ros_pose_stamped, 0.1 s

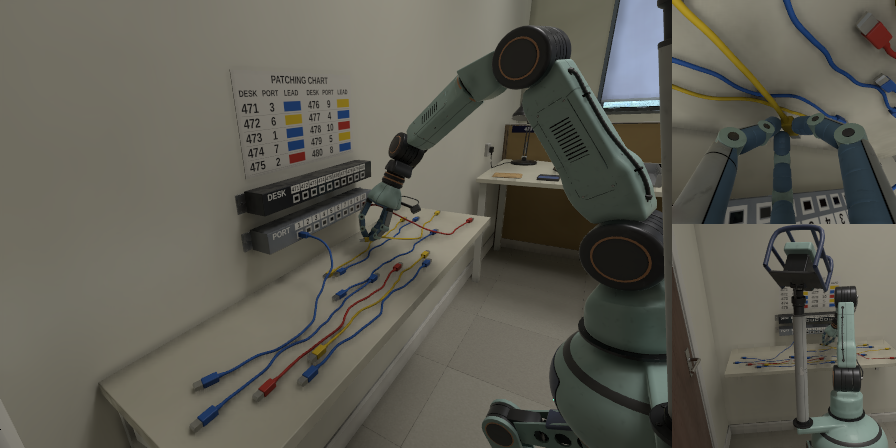R 511 -37 63, 28 33 -90, -7 94 33, 10, tips 0 -12 149, 15 9 144, -9 2 147. Base. Camera 43 728 413, 57 -75 -33, -80 -59 -6
pose: {position: {x: 0.5113, y: -0.0367, z: 0.0628}, orientation: {x: -0.011, y: 0.975, z: 0.169, w: 0.146}}
gripper: {position: 0.0095}
thumb: {thumb_x: 0.0000, thumb_y: -0.0116, thumb_z: 0.1489}
index: {index_x: 0.0149, index_y: 0.0091, index_z: 0.1440}
middle: {middle_x: -0.0089, middle_y: 0.0024, middle_z: 0.1468}
base: {forward: 0.0000, left: 0.0000, turn_left: 0.000}

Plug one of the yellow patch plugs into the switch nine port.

pose: {position: {x: 0.5164, y: -0.0489, z: 0.0702}, orientation: {x: 0.062, y: 0.971, z: 0.150, w: 0.174}}
gripper: {position: 0.0000}
thumb: {thumb_x: 0.0000, thumb_y: -0.0035, thumb_z: 0.1443}
index: {index_x: 0.0007, index_y: -0.0008, index_z: 0.1350}
middle: {middle_x: -0.0044, middle_y: 0.0055, middle_z: 0.1438}
